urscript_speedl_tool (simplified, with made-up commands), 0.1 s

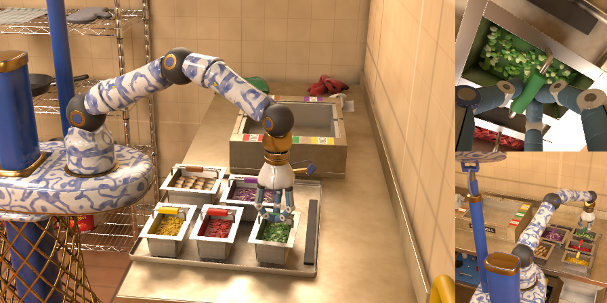R 113 712 1251, 0 100 -1, -23 -1 -97, 9, tips 0 -17 146, 8 7 143, -7 7 143. Base. Camera 814, 0 40 92, 100 1 0

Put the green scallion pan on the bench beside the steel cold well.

speedl(in_tool([0.001, 0.001, -0.020, 0.00, 0.00, 0.00]), a=5)
rq_move(255)
set_thumb([0.000, 0.000, 0.000])
set_index([0.010, -0.008, 0.001])
set_middle([-0.012, -0.009, 0.000])
set_base([0.000, 0.000, 0.00])
